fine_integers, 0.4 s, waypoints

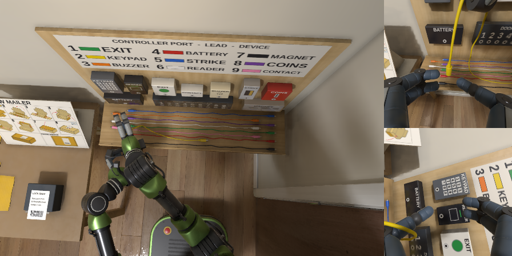R 626 240 327, 88 45 -14, 20 -9 98, 48, tips 0 -33 129, 12 32 131, -12 32 131. L 533 253 170, 87 8 -49, 3 -99 -10, 28, tips 0 23 130, 12 -22 131, -12 -22 131. Base. Camera 394 -37 1268, 22 3 -98, 5 -100 -2
62561,24027,32688,11942,16147,15650,4826,0,-3324,12928,1151,3212,13088,-1151,3212,13088,53281,25328,16978,-26295,309,-15226,2775,0,2300,12952,1152,-2190,13104,-1152,-2180,13070,0,0,0

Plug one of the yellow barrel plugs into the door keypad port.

62601,24032,32685,11947,16150,15648,4796,0,-3323,12920,1152,3221,13079,-1152,3220,13079,56172,25085,16821,-26080,515,-14823,2633,0,2200,12952,1151,-2177,13112,-1151,-2080,13071,-10,-2,0
